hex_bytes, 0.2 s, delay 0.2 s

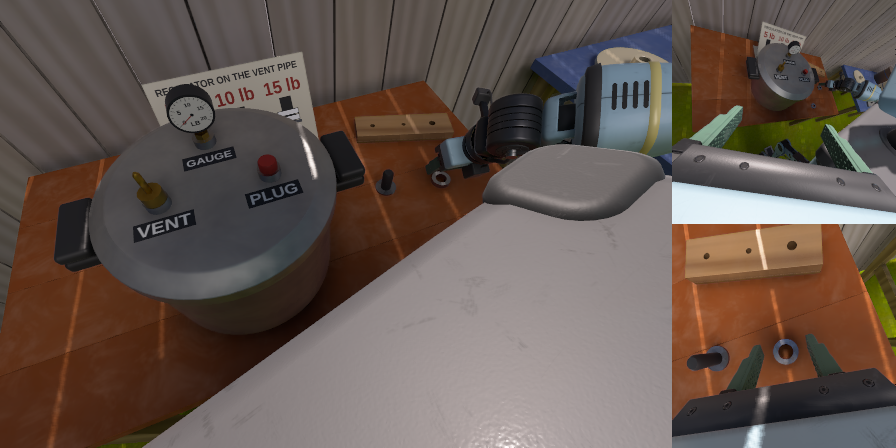R 230 495 462, -13 88 46, 97 1 24, 60. L -280 62 -93, 24 65 72, 95 -31 -3, 110. Base. Head -36 57. Camera 540, 0 84 54, 100 0 0

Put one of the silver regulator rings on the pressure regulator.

7FB80680C80F7F47F4756800800800800800800000800800800800800
